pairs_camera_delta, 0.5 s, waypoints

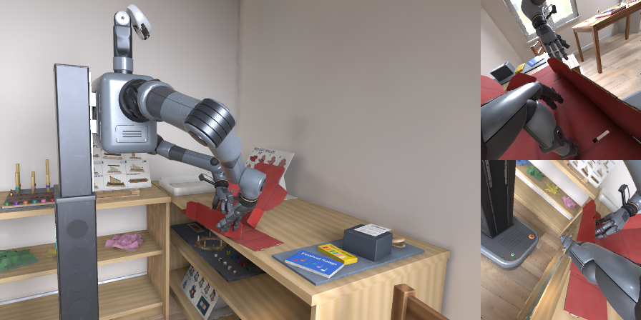R -9 269 1104, 7 100 -5, -49 8 87, 27, tips 59 103 74, 33 140 100, 6 153 102, -21 140 102. L -96 250 1411, -21 98 -2, -53 -9 84, 79, tips 18 2 123, 28 -95 125, 6 -91 124, -13 -40 67. Base. Camera 1216, 3 -99 -13

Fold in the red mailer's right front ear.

R: position x=+32 y=-18 z=+70 rotation rx=-0.9 ry=-9.7 rz=-2.3 grip=-1 thumb thumb_x=-1 thumb_y=+0 thumb_z=+0 index index_x=+0 index_y=+2 index_z=-3 ring ring_x=+0 ring_y=+7 ring_z=-7 | L: position x=-7 y=+12 z=+1 rotation rx=+0.5 ry=+0.4 rz=+2.0 grip=-5 thumb thumb_x=+0 thumb_y=-5 thumb_z=+1 index index_x=+0 index_y=-1 index_z=+0 middle middle_x=+0 middle_y=-1 middle_z=+3 ring ring_x=+0 ring_y=+1 ring_z=+0
